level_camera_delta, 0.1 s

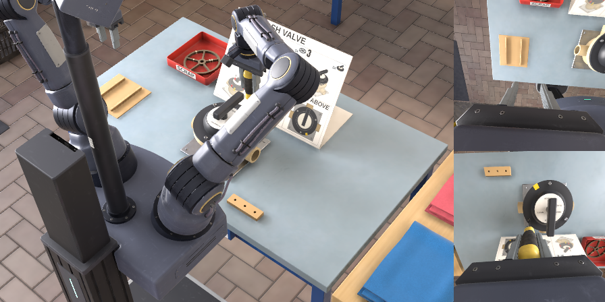R -1 1282 1449, 0 100 -1, -80 0 60, 29. L -408 1233 1617, 0 100 0, 76 0 -65, 46. Base. Camera 1540, -4 73 68, 100 5 0

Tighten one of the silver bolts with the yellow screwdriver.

R500506500500503500471 L500500500 B500500500
